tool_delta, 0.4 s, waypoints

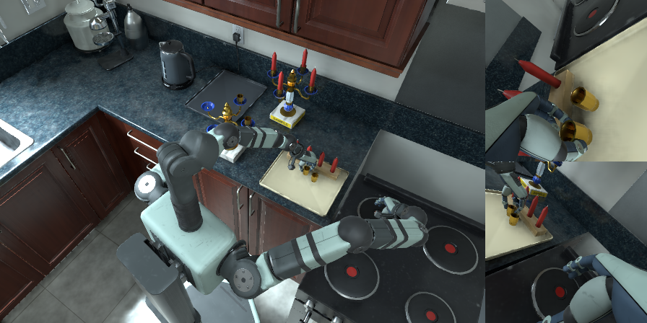R 465 1062 599, -25 97 7, 29 0 96, 74, tips 12 -4 104, 20 83 105, 5 83 105, -8 34 55. L 262 1178 886, 0 100 1, -99 0 -11, 14, tips 13 -19 105, 13 -56 105, 5 -37 61, -8 -34 54. Base. Camera 1212, -1 78 62, 100 1 0

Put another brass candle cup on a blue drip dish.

R500500500500500500501t500499500i500499500m500500500r500500500 L501500490500500500486t501487497i501511497m500500495r500500497 B500500500
